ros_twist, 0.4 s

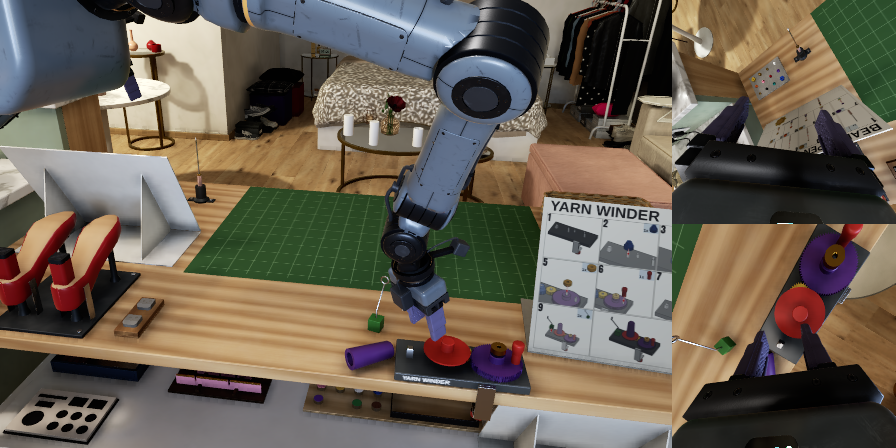R 345 -484 95, 30 -17 -94, -55 -83 -2, 47. L 532 335 411, 51 24 -83, -34 -83 -45, 94. Base. Camera -446 -650 661, 83 36 -43, 41 -91 2

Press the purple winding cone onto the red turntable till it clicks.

right_twist: {linear: {x: -0.022, y: 0.074, z: -0.006}, angular: {x: 0.41, y: 0.57, z: -0.10}}
right_gripper: {position: 0.047}
left_twist: {linear: {x: 0.000, y: 0.000, z: 0.000}, angular: {x: 0.00, y: 0.00, z: 0.00}}
left_gripper: {position: 0.094}
cmd_vel: {linear: {x: 0.000, y: 0.000}, angular: {z: 0.000}}
